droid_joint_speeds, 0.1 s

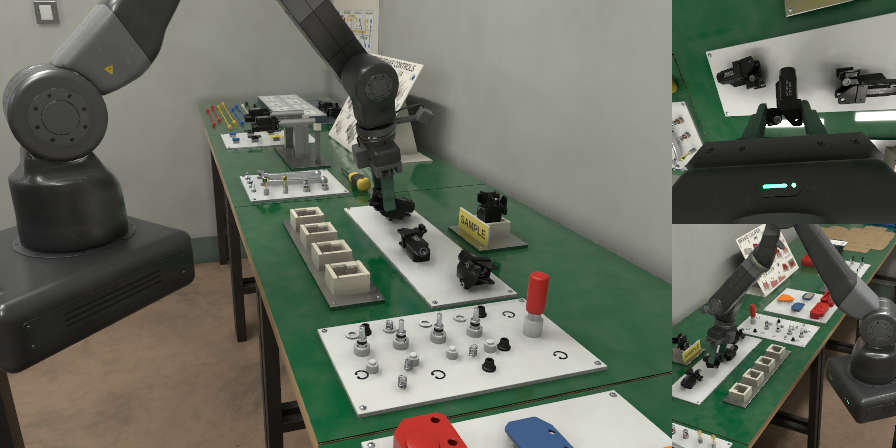R joints 26 47 91 14 28 7, 516 -267 74, 26 0 -96, -68 -71 -19, 47. Torso joints 502. Base. Camera -393 -738 406, 79 50 -35, 54 -84 0

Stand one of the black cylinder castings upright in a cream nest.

[-0.03, 0.19, -0.62, 0.13, 1.68, 0.28, 0.67, 0.000, 0.000, 0.000, 0.00]
